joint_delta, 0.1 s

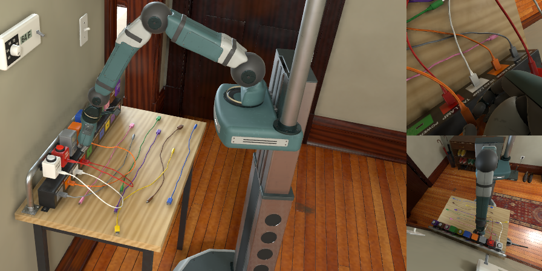R joints 5 59 96 6 -96, 632 -83 129, 27 -62 -73, 18 78 -60, 7, tips 18 31 106, 18 63 108, 6 43 72. Torso joints 856. Base. Camera 363 1462 1216, -10 -83 -55, -99 4 11

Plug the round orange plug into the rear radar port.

R500503498499501499t501500501i500500500m500502507 B500500500
